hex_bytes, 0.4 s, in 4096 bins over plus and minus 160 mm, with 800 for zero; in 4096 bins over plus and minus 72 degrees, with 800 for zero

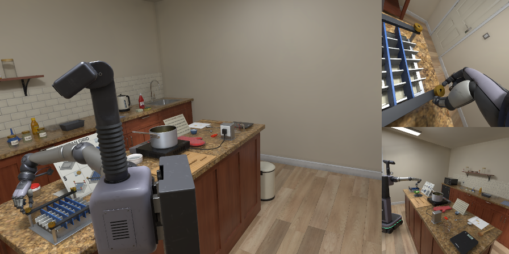R -735 561 978, 0 100 0, -9 0 -100, 18, tips 13 18 105, 13 61 105, 6 36 62, -9 34 55. Base. Camera 657, -2 26 97, 100 8 0

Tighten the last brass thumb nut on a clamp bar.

800800800800800800FFF7FE8777EA80C76D7EC800800800800800800800800800
